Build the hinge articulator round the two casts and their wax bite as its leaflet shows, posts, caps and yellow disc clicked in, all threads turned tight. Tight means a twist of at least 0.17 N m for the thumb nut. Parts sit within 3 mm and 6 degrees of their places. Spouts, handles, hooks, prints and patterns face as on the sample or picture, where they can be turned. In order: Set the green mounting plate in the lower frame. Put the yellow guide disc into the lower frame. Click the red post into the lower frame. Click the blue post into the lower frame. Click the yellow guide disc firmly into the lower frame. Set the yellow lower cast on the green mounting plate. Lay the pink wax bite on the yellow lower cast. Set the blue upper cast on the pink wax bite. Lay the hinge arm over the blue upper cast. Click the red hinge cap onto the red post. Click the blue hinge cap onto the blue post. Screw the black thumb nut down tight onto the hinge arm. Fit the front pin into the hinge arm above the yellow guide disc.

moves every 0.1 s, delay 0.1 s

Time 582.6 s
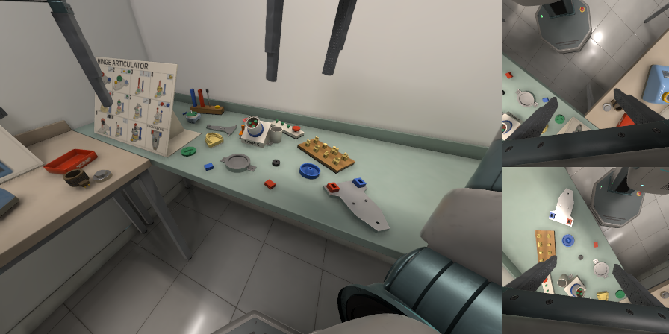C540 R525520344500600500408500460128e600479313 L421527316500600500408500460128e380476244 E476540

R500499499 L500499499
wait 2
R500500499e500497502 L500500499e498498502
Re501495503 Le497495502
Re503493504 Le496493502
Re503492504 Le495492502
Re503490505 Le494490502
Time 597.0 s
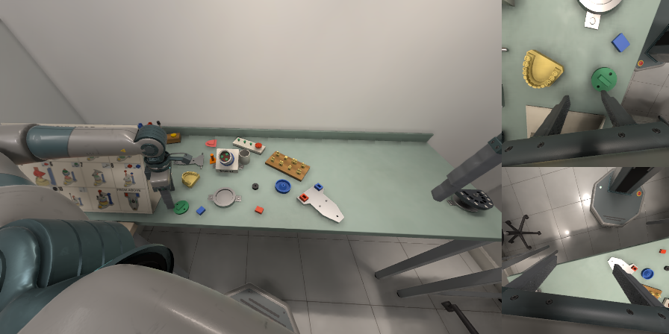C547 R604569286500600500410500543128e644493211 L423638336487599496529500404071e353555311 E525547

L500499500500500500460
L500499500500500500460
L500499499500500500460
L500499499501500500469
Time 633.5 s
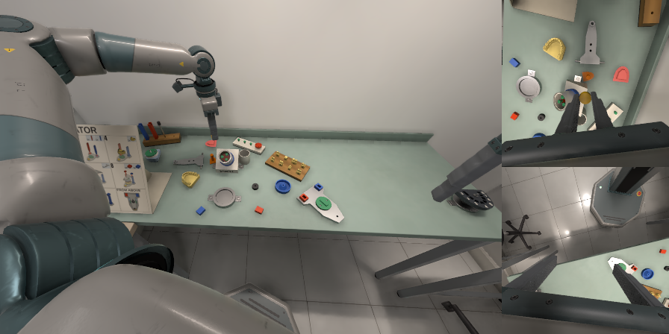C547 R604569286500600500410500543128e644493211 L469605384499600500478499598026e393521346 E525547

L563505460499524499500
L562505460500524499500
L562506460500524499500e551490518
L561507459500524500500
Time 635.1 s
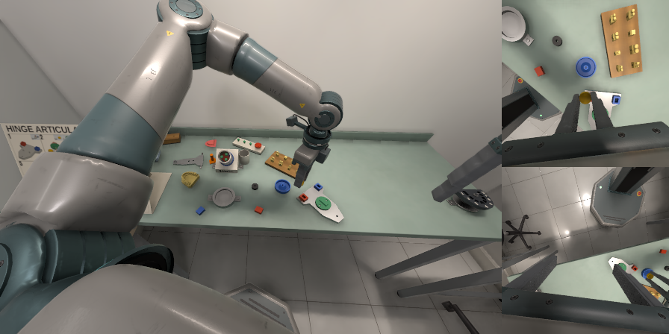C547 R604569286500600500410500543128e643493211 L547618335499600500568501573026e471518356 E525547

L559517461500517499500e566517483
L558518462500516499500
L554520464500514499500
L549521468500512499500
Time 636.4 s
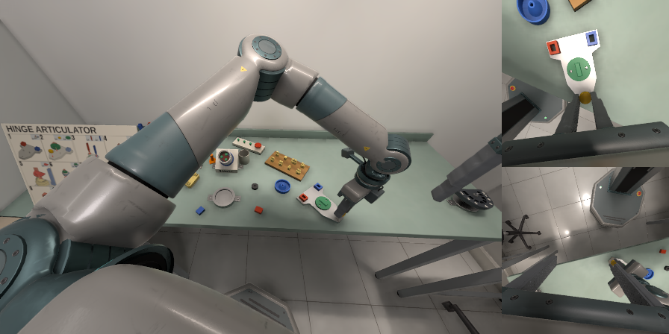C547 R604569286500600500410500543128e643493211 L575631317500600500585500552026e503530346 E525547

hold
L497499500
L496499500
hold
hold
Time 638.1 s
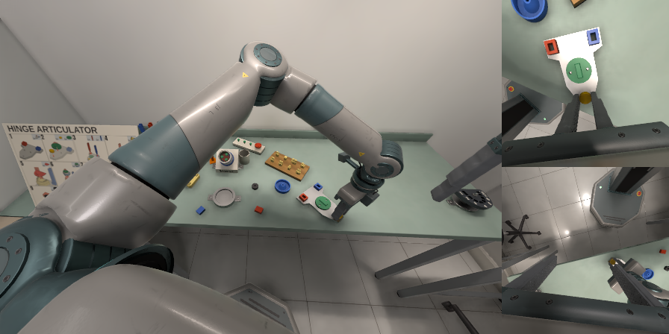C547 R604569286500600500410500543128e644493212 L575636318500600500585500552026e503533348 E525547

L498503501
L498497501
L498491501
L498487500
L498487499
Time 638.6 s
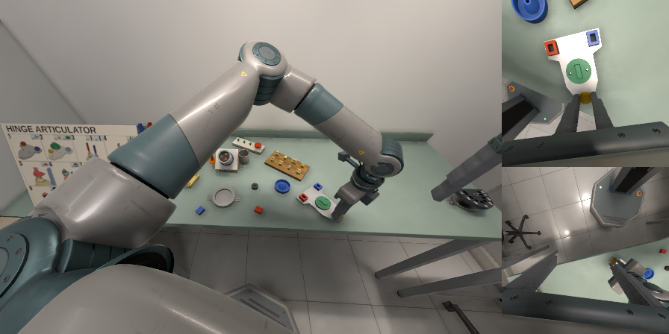C547 R604569286500600500410500543128e643493211 L574633318500600500585500552026e502531347 E525547

hold
hold
L499498500
hold
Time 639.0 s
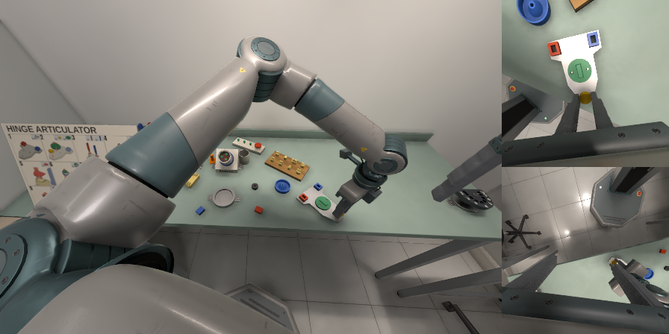C547 R604569286500600500410500543128e643493211 L574632318500600500585500552026e502530347 E525547

hold
L499499499497500498500
L499500499493500496500
L499501499488500492500
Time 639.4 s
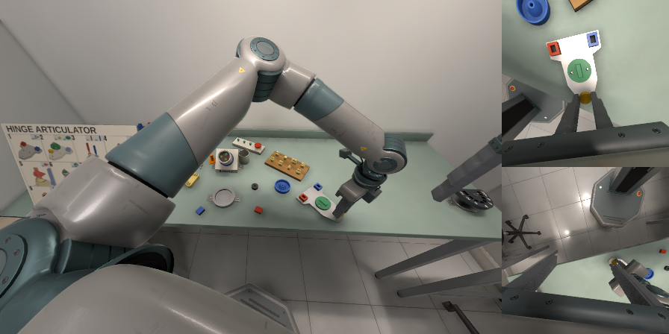C547 R604569286500600500410500543128e643493211 L574632318502600496585500552026e500531348 E525547

L499502499484500490500
L499501500485500490500
L499501500488500492500
L500500500493500495500
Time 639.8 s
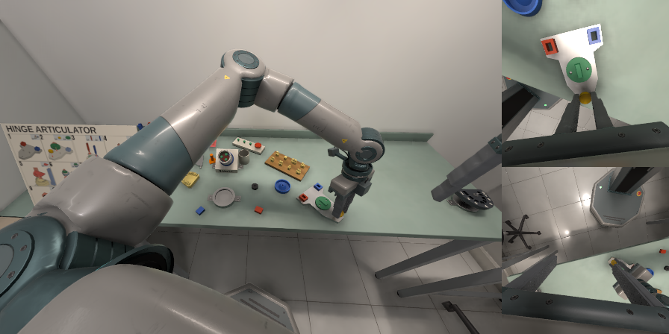C547 R604569286500600500410500543128e643493211 L575633318511598482585500552026e491539355 E525547

hold
hold
hold
hold
L498503499
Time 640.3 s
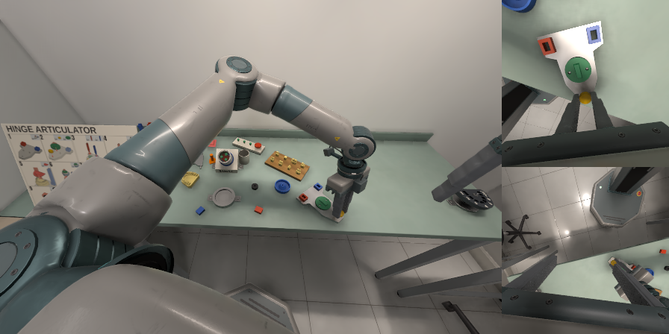C547 R604569286500600500410500543128e643493211 L575633318513597479585500552026e489541356 E525547

L498507497
L499510497
L499511498
L499510499
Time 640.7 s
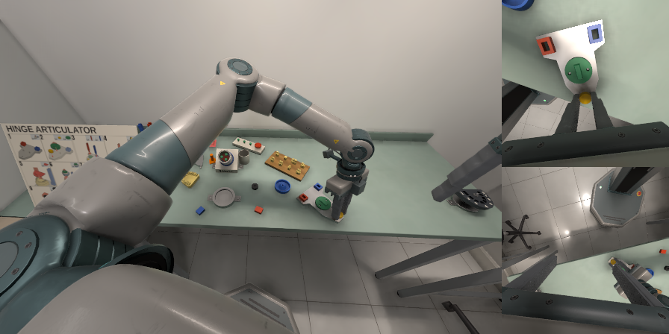C547 R604569286500600500410500543128e643493211 L575635317513597479585500552026e489542356 E525547

L499511499
hold
hold
hold
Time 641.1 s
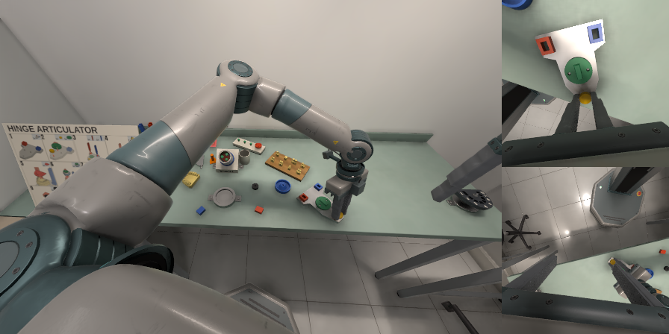C547 R604569286500600500410500543128e644493212 L575635318514597478585500552026e490543356 E525547

L499505500
L499499500
L499494500
L498489500
L498488499
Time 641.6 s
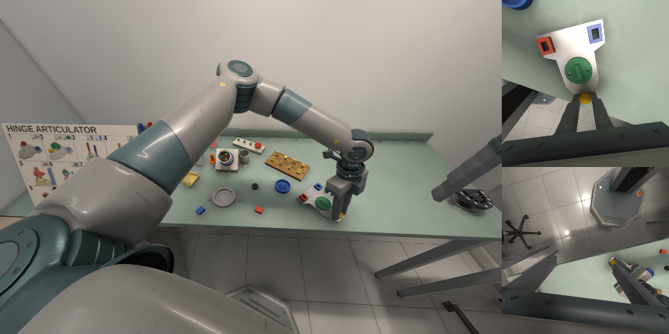C547 R604569286500600500410500543128e643493211 L575635317513597479585500552026e489541356 E525547

hold
hold
hold
hold
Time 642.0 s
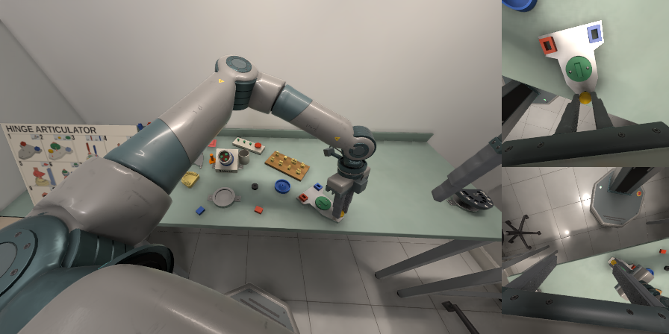C547 R604569286500600500410500543128e643493211 L575632317513597479585500552026e489540356 E525547

hold
hold
L499504499
L500508498
L500512498
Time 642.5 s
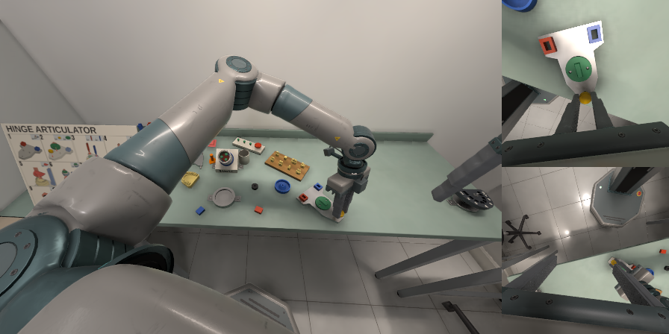C547 R604569286500600500410500543128e643493211 L575633317513597479585500552026e489541356 E525547

L500512499
L499511499
L499511500
hold
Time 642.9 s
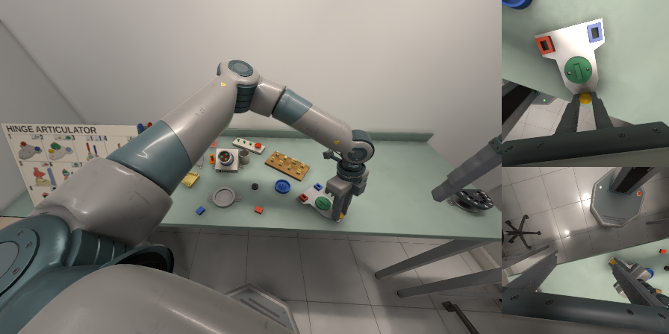C547 R604569286500600500410500543128e644493211 L575635317513597479585500552026e490543356 E525547

hold
hold
L499505500
L499499500
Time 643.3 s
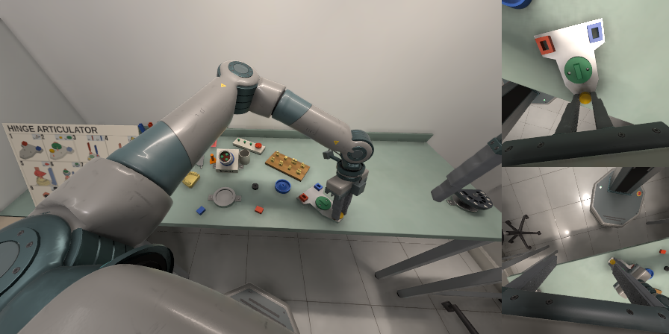C547 R604569286500600500410500543128e644493212 L576635317514597478585500552026e490543357 E525547

L499494500
L499489500
L498488499
hold
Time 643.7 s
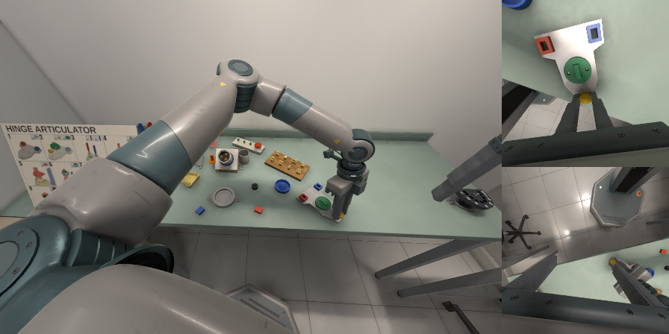C547 R604569286500600500410500543128e643493211 L575634317513597479585500552026e489541356 E525547

hold
hold
hold
hold
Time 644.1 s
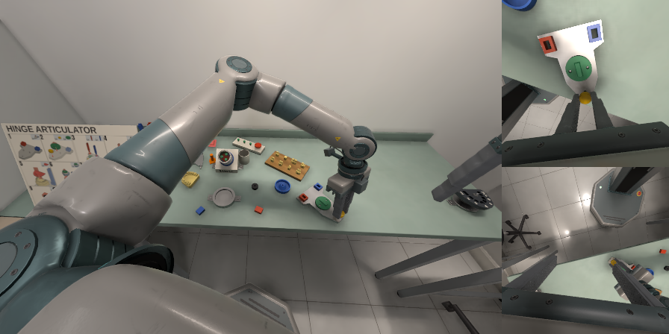C547 R604569286500600500410500543128e643493211 L575633317513597479585500552026e489540356 E525547

hold
L499504500
L498509501
L498512501
L499512500
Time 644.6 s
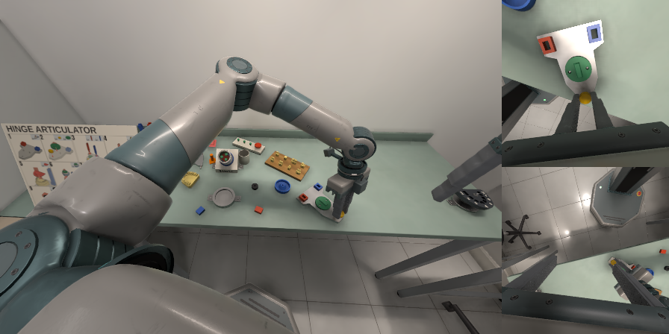C547 R604569286500600500410500543128e643493211 L575634317513597479585500552026e489542356 E525547

L499511500
L499509499
L499506499
hold
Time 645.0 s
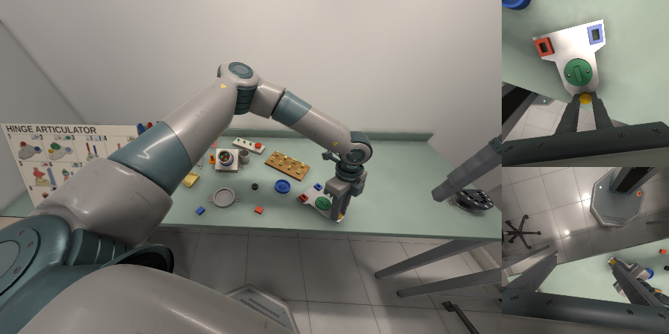C547 R604569286500600500410500543128e644493211 L575637318513597479585500552026e490543356 E525547

hold
hold
L499507499
L499509499
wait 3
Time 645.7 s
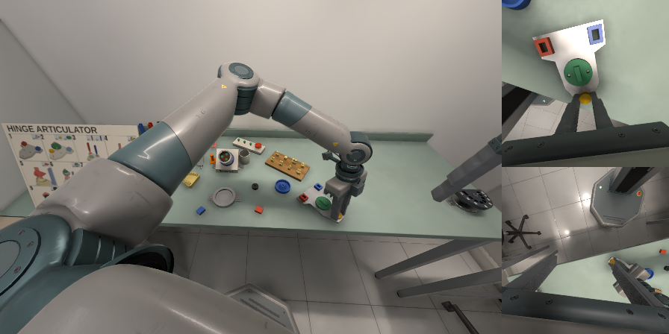C547 R604569286500600500410500543128e644493212 L575637318513597479585500552026e490544356 E525547

L499511498
L500513498
hold
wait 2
L500515498
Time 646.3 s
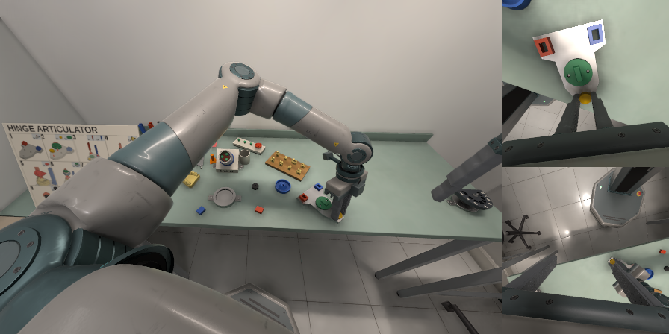C547 R604569286500600500410500543128e644493212 L576637318513597479585500552026e491544356 E525547

L500517498
hold
hold
hold
L500519497
L500521497
hold
hold
L500522497
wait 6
L500516497
L500510497
L500505497
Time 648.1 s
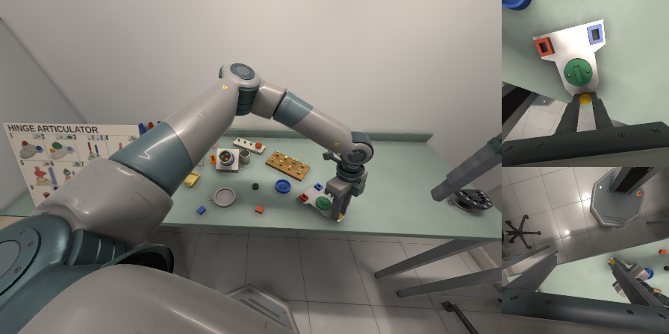C547 R604569286500600500410500543128e644493212 L576637318513597479585500552026e491544356 E525547

L500500497e500499500
L500499497e500499500
L500499497499500499512e500499500
hold
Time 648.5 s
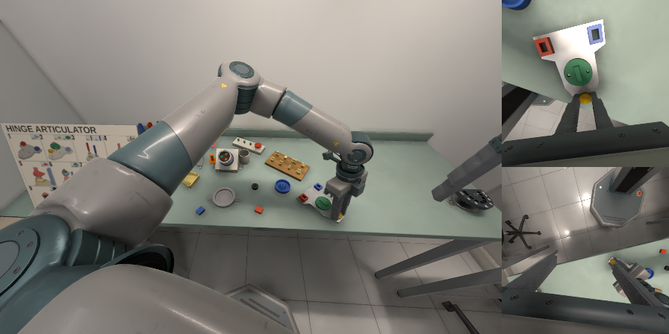C547 R604569286500600500410500543128e643493211 L575637317513597479585500552038e490543356 E525547

hold
hold
L498498500
L499491500
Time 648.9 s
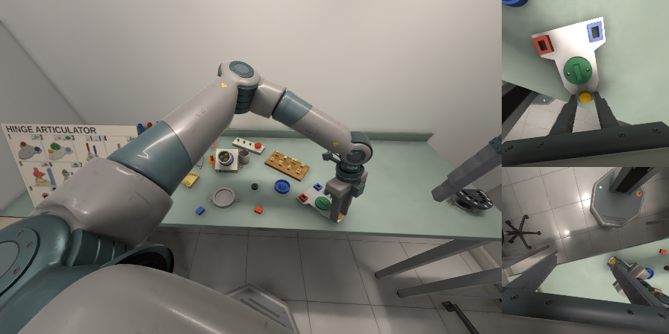C547 R604569286500600500410500543128e643493211 L575637317513597478585500552038e490543356 E525547

L496481501500501500497
L484470507501504500500
L468464515501507501500
L453464524502511501500
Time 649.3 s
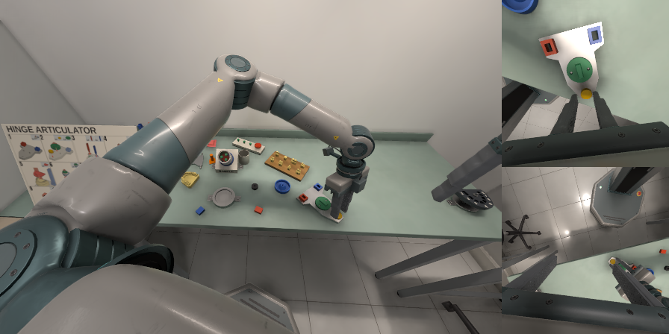C547 R604569286500600500410500543128e643493211 L569628320512597479588500548035e485538357 E525547

L443469529501513501500
L437475532502515501500
L434479533501516501500
L433481533502517501500
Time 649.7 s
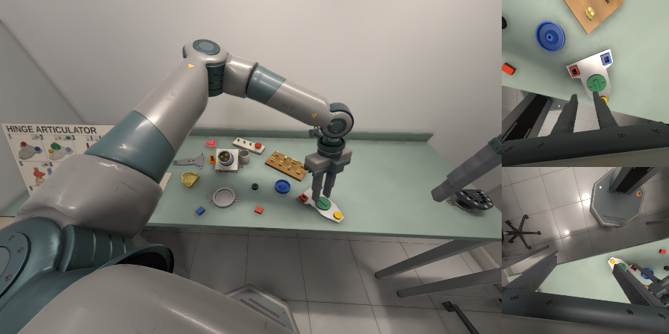C547 R604569286500600500410500543128e644493211 L553620329509597479593499535035e467533361 E525547

L433483533502517501500
L433485534502518501500
L432487534502519501500
L432487535502520501500e441497498
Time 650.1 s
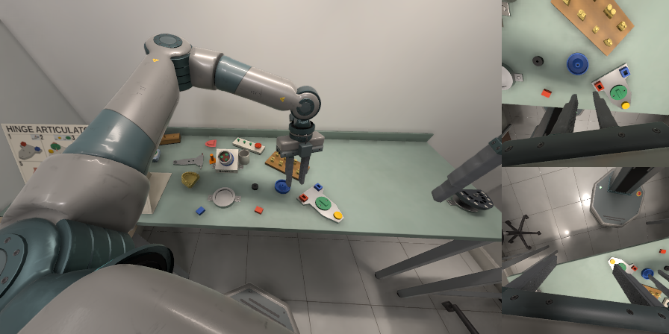C547 R604569286500600500410500543128e644493211 L531615340504598480599499516035e446531363 E525547

L432488535503520501500e442497495
L432489535503521501500e442497492
L432490534503521501500
L432489535503522500500
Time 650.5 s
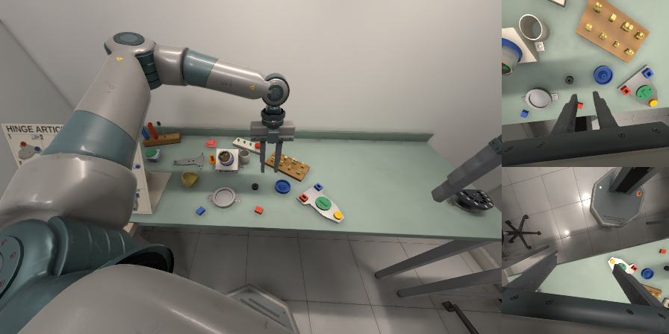C547 R604569286500600500410500543128e644493211 L510611352500598482600499493035e426530361 E525547

L432490535503522500500
L433491535503522500500
L433491535503522500500e450505483
L433491535503522500500e452504481
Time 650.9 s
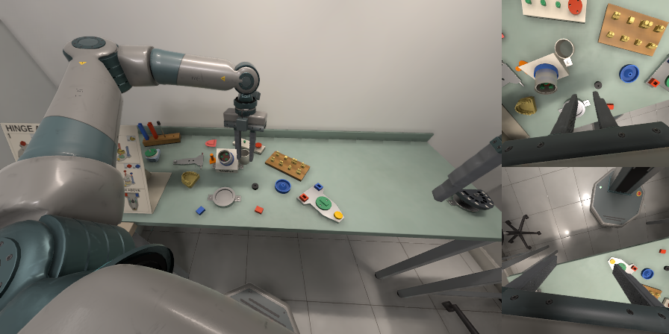C547 R604569286500600500410500543128e644493211 L488608363496599486595499469035e408532356 E525547

L433491535503523500500e453504479
L433492535503523499500
L433493535503523499500
L433493535503522499500
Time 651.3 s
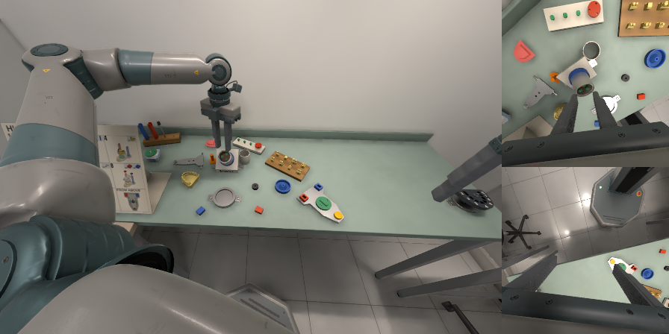C547 R604569286500600500410500543128e644493211 L467606375495599490584499446035e392534349 E525547

L433494535503522499500
L434494535503522499500e468507478
L434494535503522499500
L434494535502522499500
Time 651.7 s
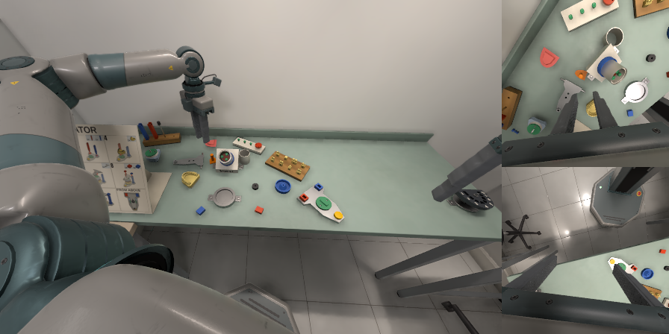C547 R604569286500600500410500543128e644493211 L446604387495600494569499427035e380537341 E525547

L434494535502521499500
L434495535502521499500
L434496535502520499500
L434496534502519498500
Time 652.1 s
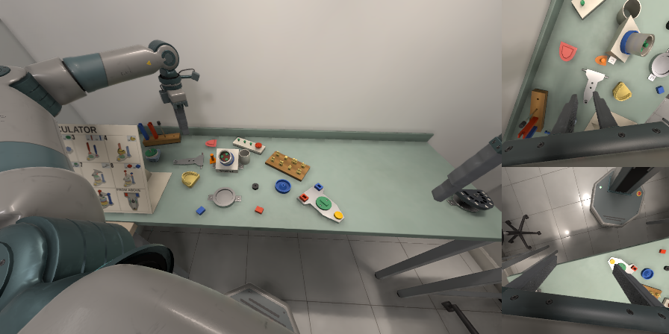C547 R604569286500600500410500543128e644493211 L425603399496600497550499413035e373541335 E525547

L434496534502519498500e492502493
L434497534502518499500
L435497535502517499500
L435498535502516499500
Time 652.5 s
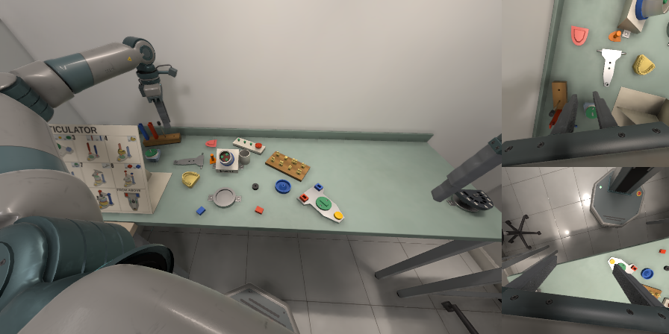C547 R604569286500600500410500543128e644493211 L403603410498600498532499405035e371542333 E525547

L436499535501515499500
L439502533501514499500
L445506529501512500500
L460510521502509500500
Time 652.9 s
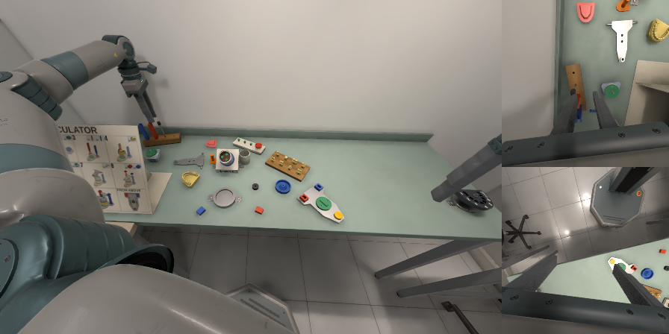C547 R604569286500600500410500543128e644493211 L381604422501600499515498401035e375542337 E525547

L476512513
L489510506
L497505502501501501500
hold
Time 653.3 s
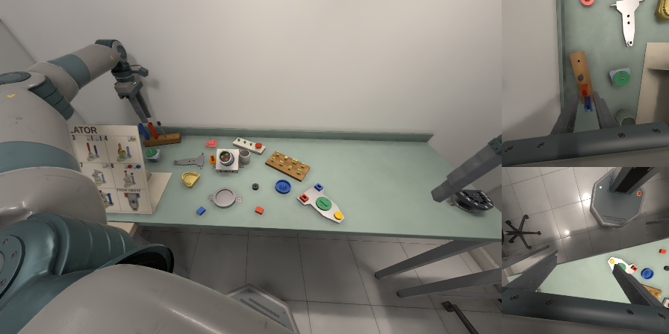C547 R604569286500600500410500543128e644493211 L377607424501600500512500401035e377543339 E525547

hold
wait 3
L501498498
L502498497
hold
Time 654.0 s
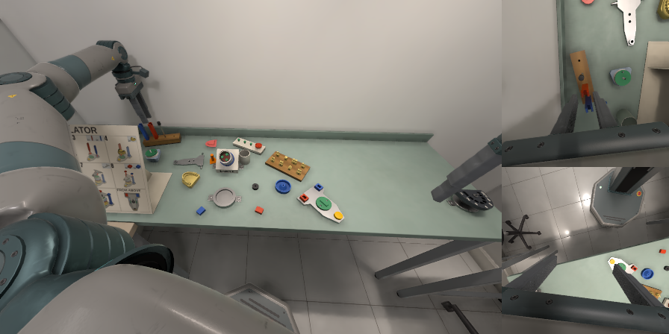C547 R604569286500600500410500543128e644493211 L377607425500600500511500401035e377543339 E525547

L502498498
hold
hold
L501505499500497500500
L501514500500495500500
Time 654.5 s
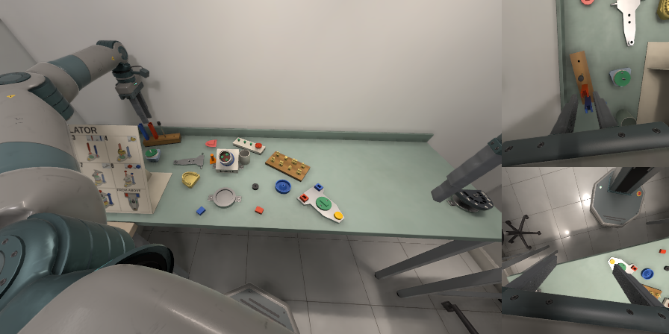C547 R604569286500600500410500543128e644493211 L377607424500600500512500401035e377543339 E525547

L501524499500495500500
L501529499
L501526499
L501519499e503504503
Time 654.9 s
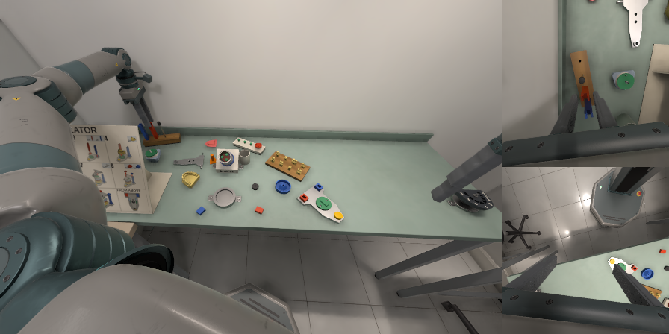C547 R604569286500600500410500543128e644493211 L377616425500600500516500401035e377547339 E525547

L501510498
hold
hold
hold
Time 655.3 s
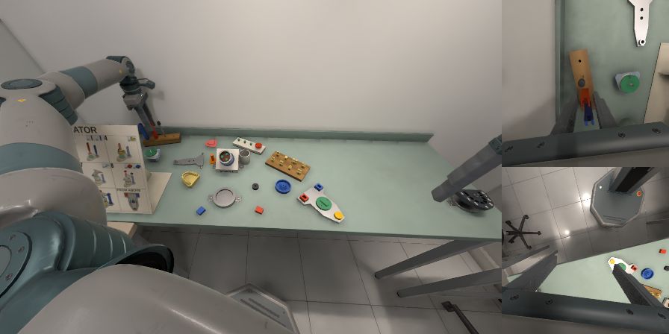C547 R604569286500600500410500543128e644493211 L378619425500600500516500401035e377547339 E525547

L500499499
L500499499500500500465
hold
hold
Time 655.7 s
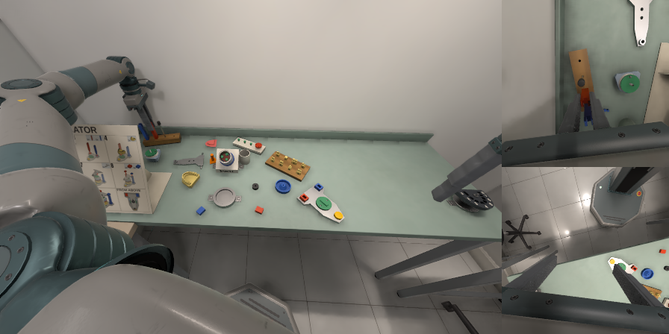C547 R604569286500600500410500543128e644493211 L377619425500600500516500401020e377547339 E525547

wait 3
L500490499
L500481499
L500465499
L501452498
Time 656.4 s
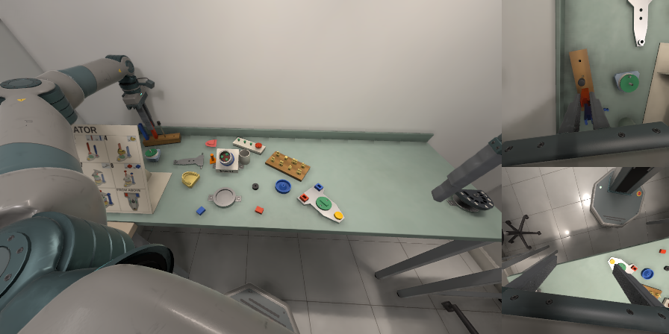C547 R604569286500600500410500543128e644493211 L377616425500600500516500401020e377545339 E525547

L503439497
L507434494
L521440485500498500500
L536452476500497501500
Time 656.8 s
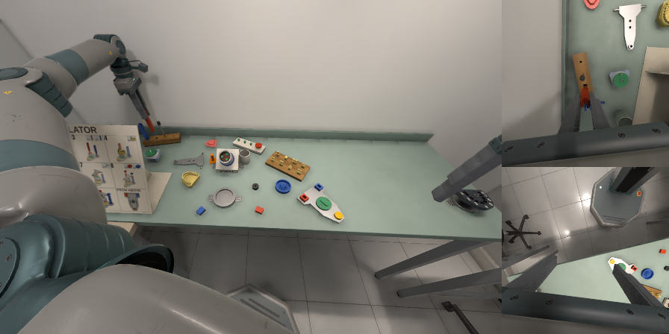C547 R604569286500600500410500543128e644493211 L379598424501600500517500401020e378539338 E525547

L549467467500496501500
L556477462500496500500e484497485
L560485460499496499500e487497486
L562489459499496499500
